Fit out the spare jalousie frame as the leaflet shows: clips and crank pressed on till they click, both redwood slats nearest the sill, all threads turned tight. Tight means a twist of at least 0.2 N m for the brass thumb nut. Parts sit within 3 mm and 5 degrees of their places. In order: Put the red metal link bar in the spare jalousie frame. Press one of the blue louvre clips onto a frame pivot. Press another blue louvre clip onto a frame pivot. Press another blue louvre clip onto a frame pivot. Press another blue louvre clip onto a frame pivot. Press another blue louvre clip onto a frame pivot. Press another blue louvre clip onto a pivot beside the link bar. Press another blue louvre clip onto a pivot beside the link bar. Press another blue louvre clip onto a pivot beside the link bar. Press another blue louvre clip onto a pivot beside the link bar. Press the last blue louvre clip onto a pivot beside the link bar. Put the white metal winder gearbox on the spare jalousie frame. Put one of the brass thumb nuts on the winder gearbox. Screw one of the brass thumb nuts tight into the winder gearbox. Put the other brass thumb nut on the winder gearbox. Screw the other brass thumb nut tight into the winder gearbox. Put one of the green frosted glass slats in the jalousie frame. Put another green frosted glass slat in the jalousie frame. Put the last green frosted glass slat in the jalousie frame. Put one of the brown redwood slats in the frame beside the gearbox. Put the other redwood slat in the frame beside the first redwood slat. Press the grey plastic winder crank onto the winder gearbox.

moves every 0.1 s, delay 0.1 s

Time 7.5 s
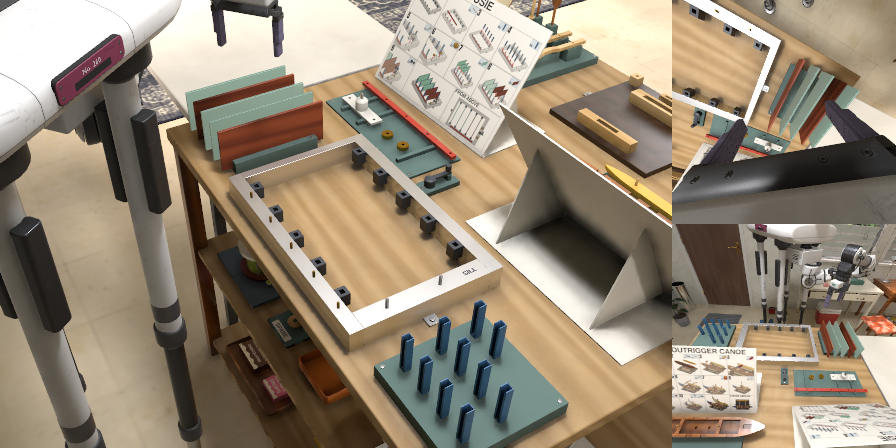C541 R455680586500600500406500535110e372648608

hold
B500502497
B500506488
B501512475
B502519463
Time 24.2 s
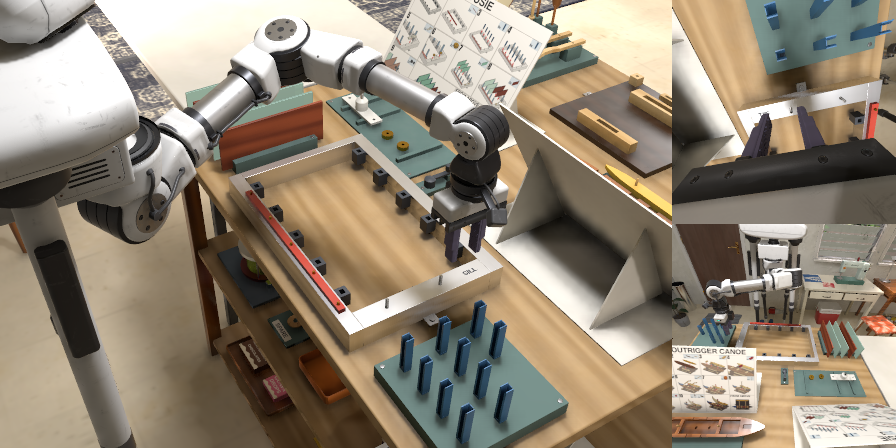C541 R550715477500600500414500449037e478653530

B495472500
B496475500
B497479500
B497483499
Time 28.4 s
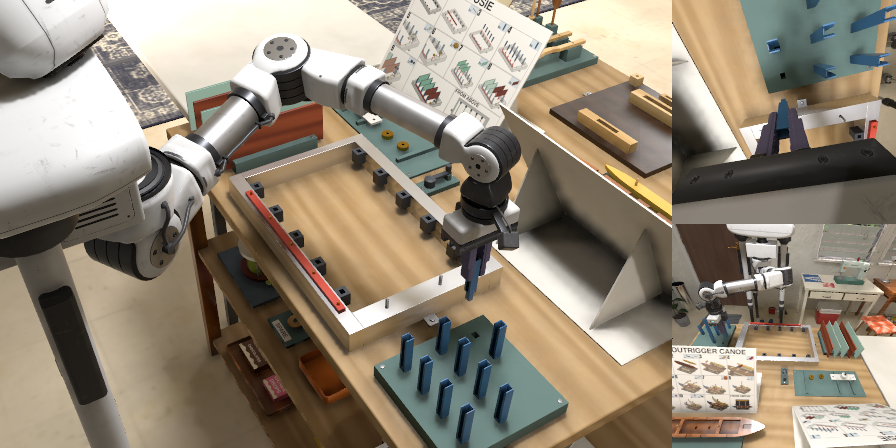C541 R551718473500600500414500449013e475654520

R478501563
R478501563
R477501564
R477501564
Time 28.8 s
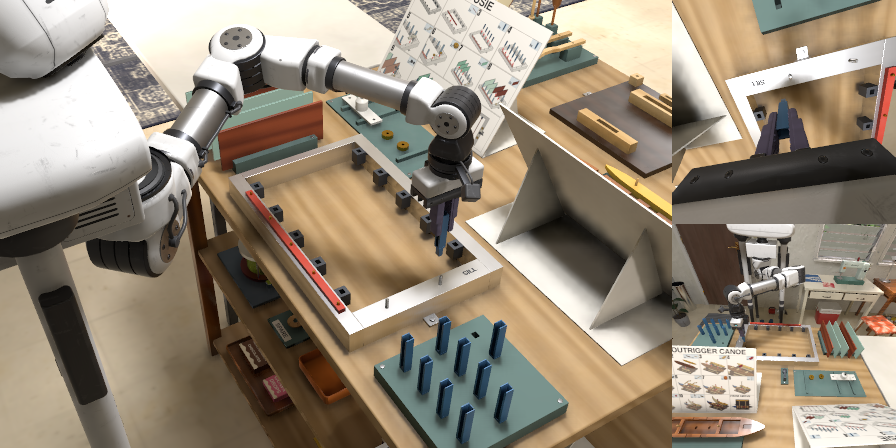C541 R541718500500600500414500449013e457655530

R477502563
R477502563
R477501563
R478501563500499500500
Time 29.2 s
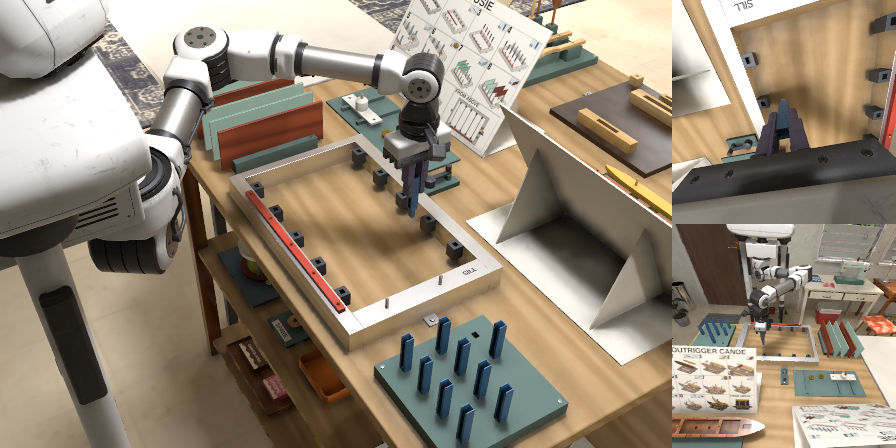C541 R531718527500600499414500449013e441657534

R478501563
R477501564
R477501564
R478502563
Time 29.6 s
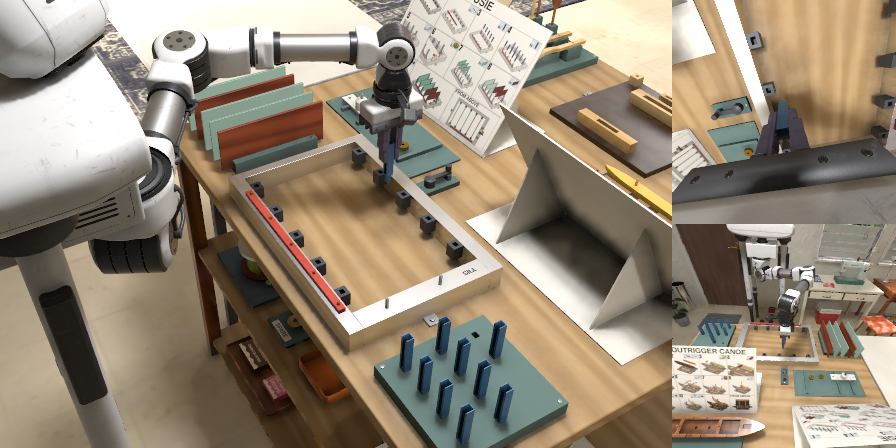C541 R520718553500600499414500448013e433660535

R478502560
R480501556501500501500
R484504544
R491511527
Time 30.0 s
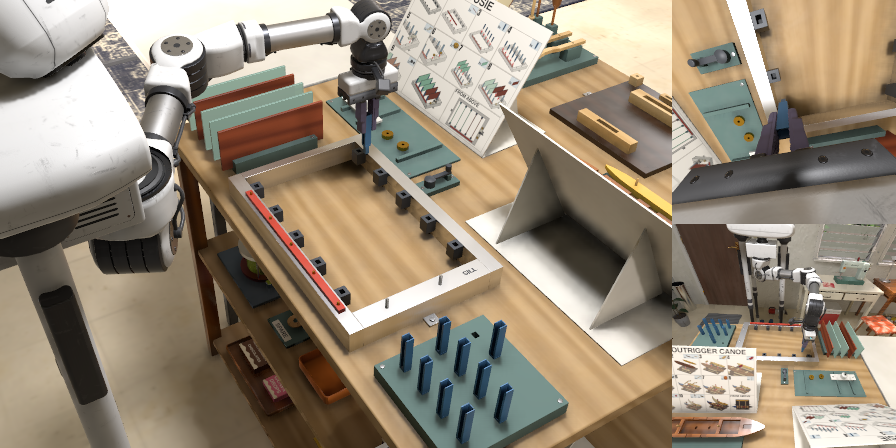C541 R510719579500600499414499448013e432662536

R497514512
R500510504
R501505500
hold
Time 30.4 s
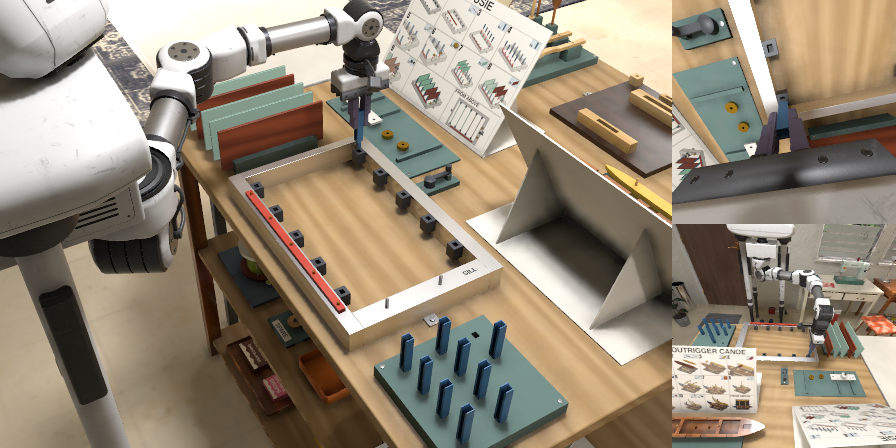C541 R508723586499600500414499448013e434665536

hold
R500500500
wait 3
R501502501500501499500
R501504501
R500505500
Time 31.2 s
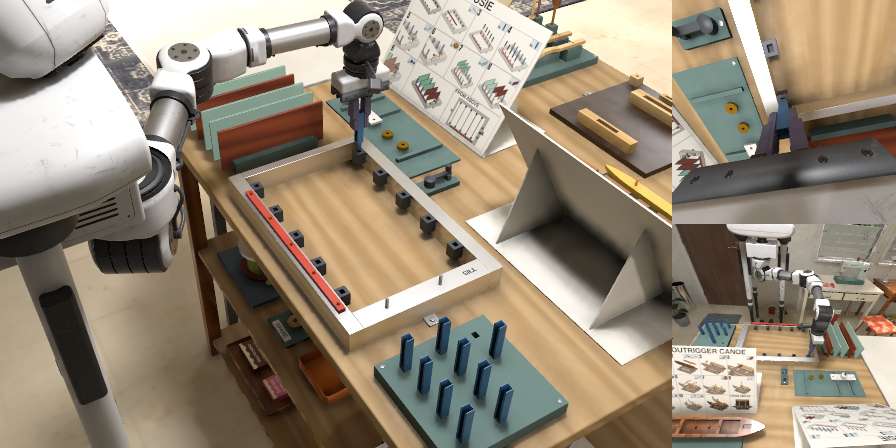C541 R508724586500600500414500449013e434666536

R500505500
R500506500
R500506500
R500506500
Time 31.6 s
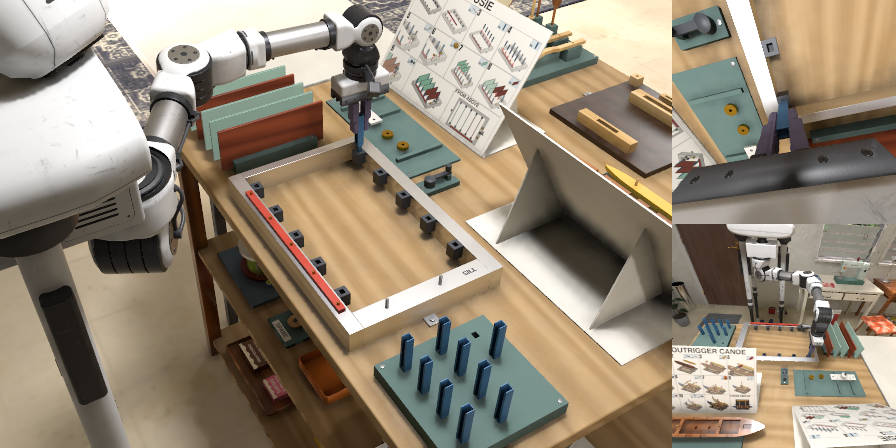C541 R508726586500600500414500449013e434667536

R500505500
R500505500
R500505500
R500506500
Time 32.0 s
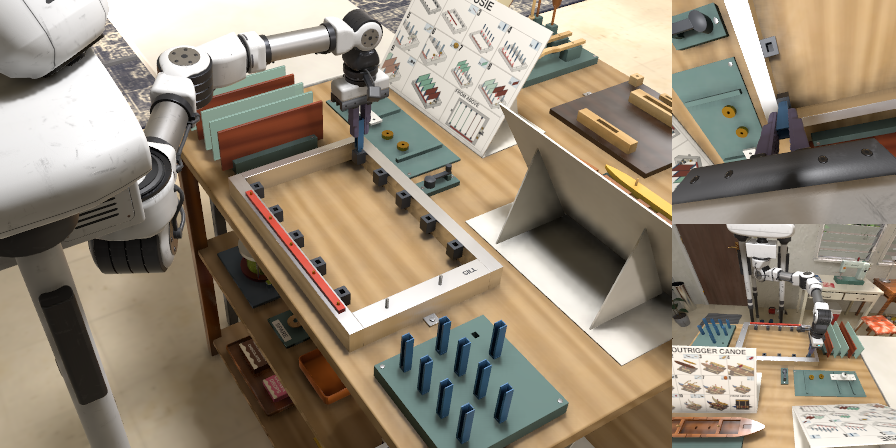C541 R508729586500600500414500449013e433668536

R500506500
R500506500
R500508500
R500511500
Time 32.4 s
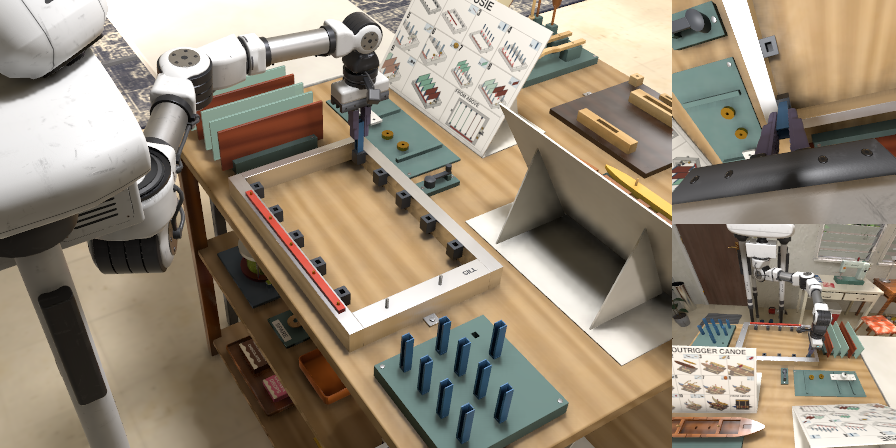C541 R508730586501600500414501449013e433669536

R500513500
R501501501
R500501501
hold
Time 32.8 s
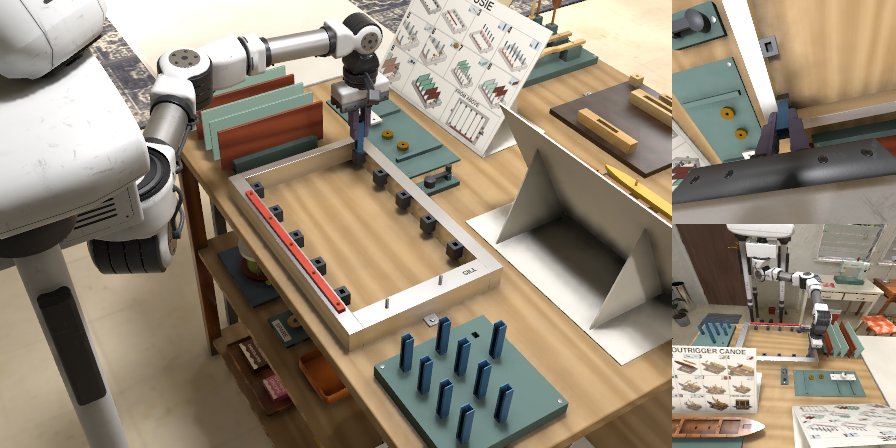C541 R508730586500600500414500449013e434669536

hold
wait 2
R500499500
R500498500
hold
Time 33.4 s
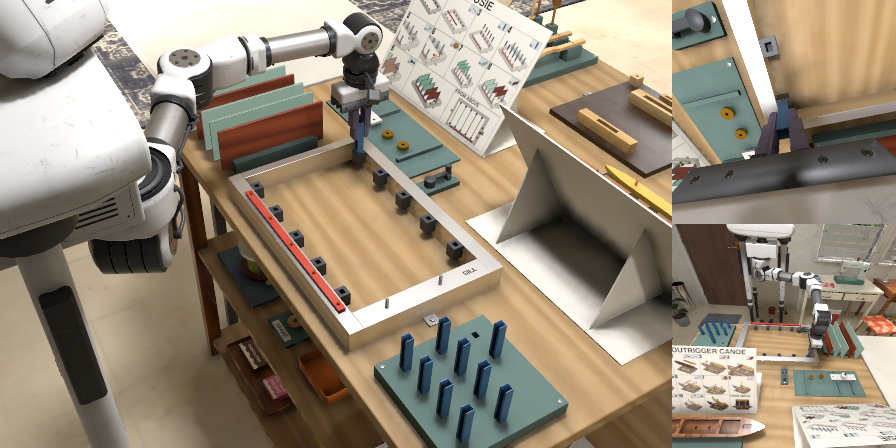C541 R508730586500600500414500449013e433669536

hold
R500497501500500500511
hold
hold
hold
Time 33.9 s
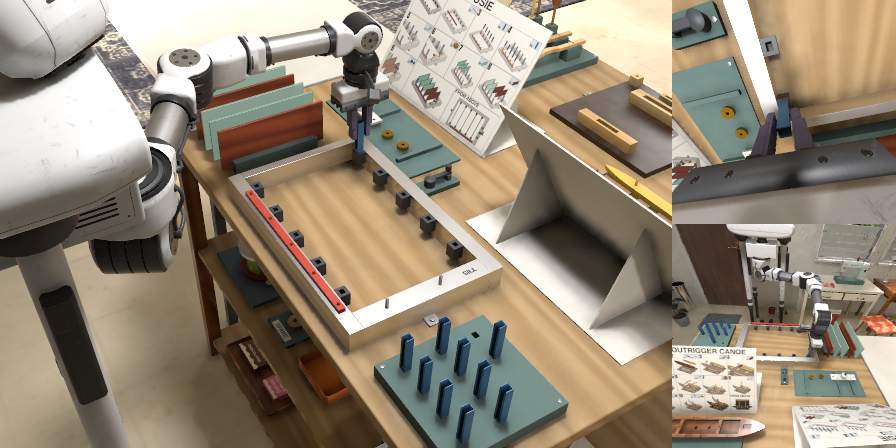C541 R508729587500600500414500449024e433669536

R500493499
R500478499
R499461499
R500448499
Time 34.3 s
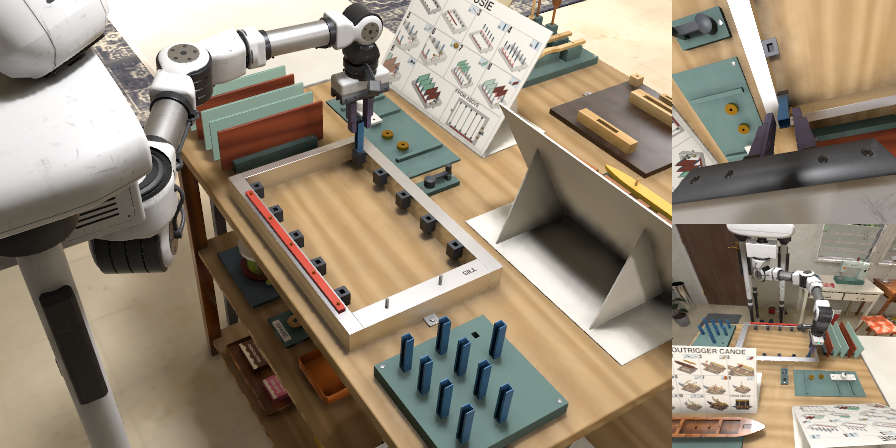C541 R508723586500600500414500449024e433666536

R503451487
R508465466
R511484448499500500503
R513498440
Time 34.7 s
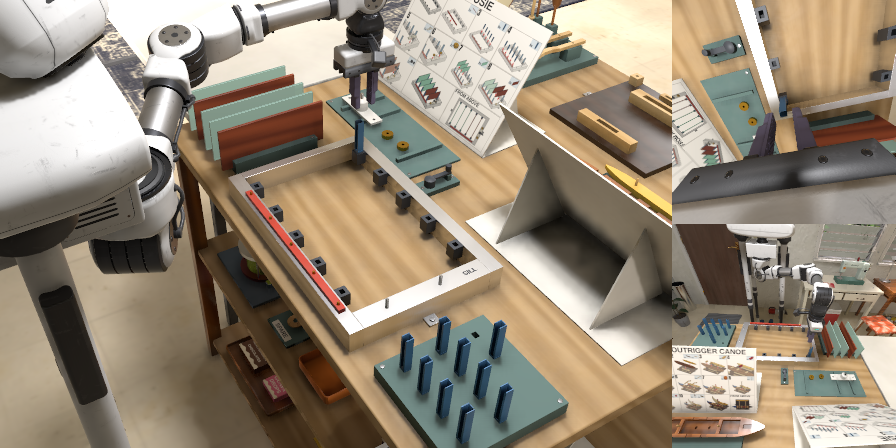C541 R510706577501600500414501449024e432656534

R514507437
R514509436500499500500
R514509435
R514509435
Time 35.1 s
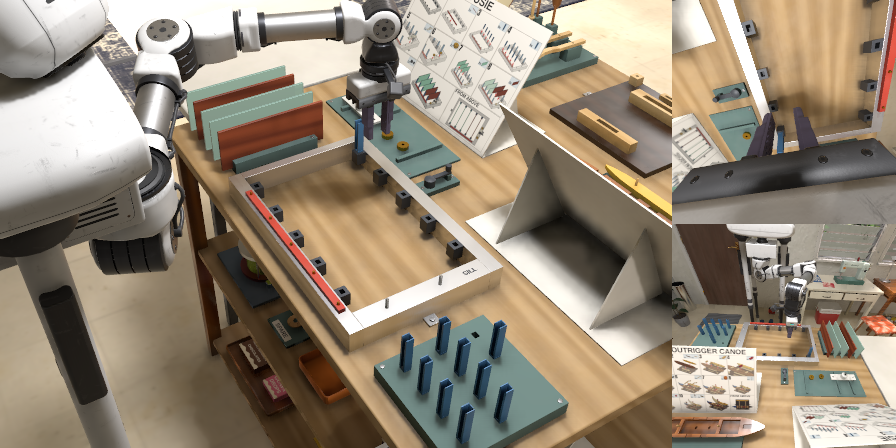C541 R517708551500600500414501449027e428654534

R515510435
R515510436
R515509435499500500504
R514509436
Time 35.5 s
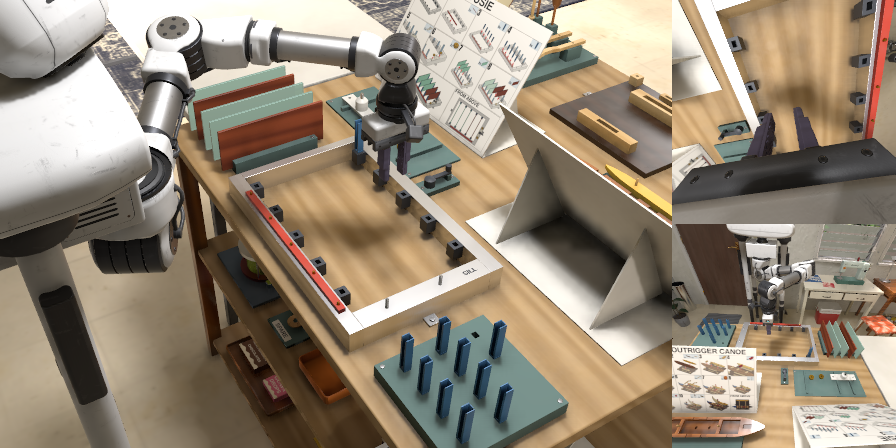C541 R523712524500600500414500448027e433652533

R514509436499500500505
R514509436
R514508436500500500506
R514508437
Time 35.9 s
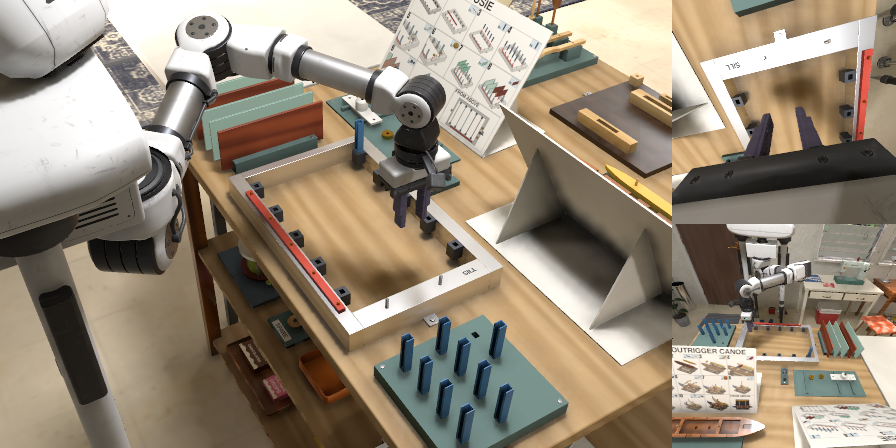C541 R530716497500600500414500448033e445651531

R514508437
R514509436
R514509437
R514509439
